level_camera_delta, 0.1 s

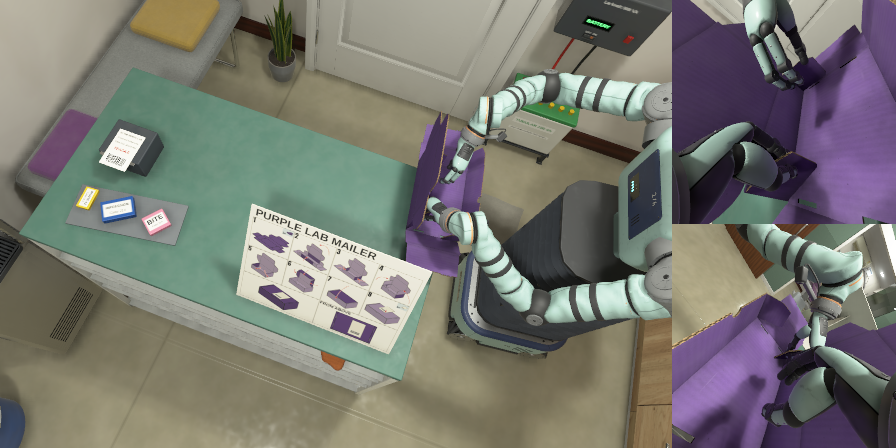R 403 1141 633, -23 97 5, -37 -4 -93, 36, tips 13 17 104, 18 64 105, 4 67 105. L 339 1179 515, -18 98 5, 48 13 -87, 0, tips 13 -35 103, 18 -44 105, 2 -44 104. Base. Camera 2101, 7 92 38, 100 -8 0

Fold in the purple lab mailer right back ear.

R504493508500502501509t500493500i500504500m500501500 L499511502500497499500t505470482i497522487m502511494 B500500500
